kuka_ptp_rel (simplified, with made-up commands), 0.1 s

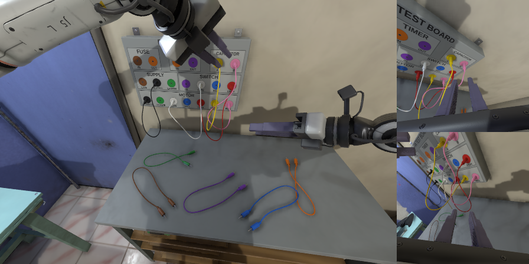R joints 96 81 -99 124 -81 25 32, 507 -183 219, 60 66 -46, 33 -72 -61, 31. L joints 106 24 -77 93 -105 58 93, 592 -64 404, 64 -57 -51, -5 -70 72, 26. Torso joints 304. Base. Head 0 40. Camera 155 0 503, 77 0 -64, 0 -100 0

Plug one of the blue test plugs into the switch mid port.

R: PTP_REL {A1 -2.31, A2 0.41, A3 1.18, A4 -1.27, A5 8.42, A6 1.53, A7 -12.61}
L: PTP_REL {A1 -0.21, A2 1.89, A3 0.88, A4 2.34, A5 1.83, A6 1.55, A7 2.79}
L: GRIP(48.8)
